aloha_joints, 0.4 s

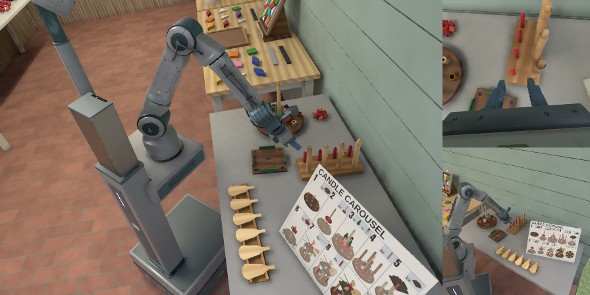R joints 56 26 -15 118 75 25 -100, 321 -475 156, 45 -31 -83, -57 -82 0, 39. Torso joints 484. Base. Camera -507 -926 1027, 51 53 -67, 62 -78 -14
[0.975, 0.456, -0.264, 2.063, 1.316, 0.437, -1.749, 0.36, 0.484, 0.000, 0.000, 0.000]

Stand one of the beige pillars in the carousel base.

[1.048, 0.510, -0.293, 1.971, 1.275, 0.523, -1.772, 0.36, 0.484, 0.000, 0.000, 0.000]
